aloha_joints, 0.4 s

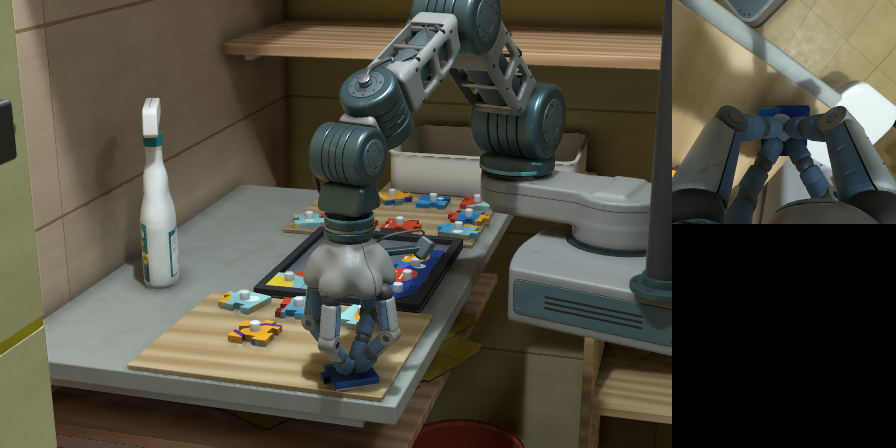R joints -2 -88 42 82 0 56 -6, 232 462 37, 0 0 -100, -9 100 0, 10, tips 0 -15 154, 14 0 154, 0 14 154, -14 0 154. Torso joints 550. Base. Camera -466 1528 614, 53 -79 -30, -83 -55 -2
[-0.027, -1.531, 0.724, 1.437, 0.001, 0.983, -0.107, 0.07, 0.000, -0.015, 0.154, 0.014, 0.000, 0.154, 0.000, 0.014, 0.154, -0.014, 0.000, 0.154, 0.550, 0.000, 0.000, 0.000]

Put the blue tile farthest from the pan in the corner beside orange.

[-0.024, -1.533, 0.680, 1.442, 0.002, 1.022, -0.114, 0.00, 0.000, -0.013, 0.154, 0.009, 0.000, 0.152, 0.000, 0.010, 0.152, -0.010, 0.000, 0.152, 0.550, 0.000, 0.000, 0.000]
